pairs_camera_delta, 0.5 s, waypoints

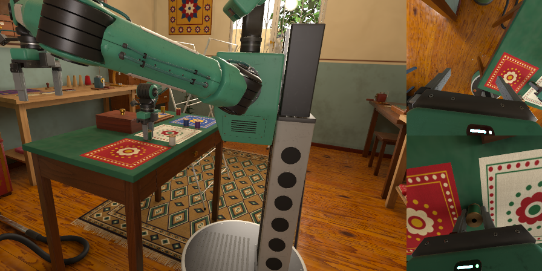R -259 1 1138, -4 95 30, 38 -26 89, 32. L -462 -120 692, -4 95 30, 21 -28 94, 110. Base. Camera 1148, 4 -95 -29

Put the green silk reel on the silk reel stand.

R: position x=+1 y=-17 z=-5 rotation rx=-0.3 ry=-0.5 rz=+0.3 grip=-7 | L: position x=+0 y=-1 z=+1 rotation rx=-0.2 ry=+0.0 rz=+0.0 | base forward=+0 left=+1 turn_left=+0.0
